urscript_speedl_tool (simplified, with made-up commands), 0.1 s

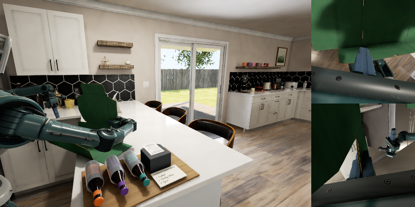R -338 326 982, -87 0 49, -49 3 -87, 3. L -700 285 983, 31 94 -14, 71 -33 -62, 0. Base. Camera 466, 0 20 98, 100 1 0

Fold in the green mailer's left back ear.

right: speedl(in_tool([0.000, 0.000, 0.000, 0.00, 0.00, 0.00]), a=5)
right: rq_move(254)
left: speedl(in_tool([0.004, -0.046, -0.017, -0.07, -0.03, -0.27]), a=5)
left: rq_move(255)
set_base([0.000, 0.000, 0.00])
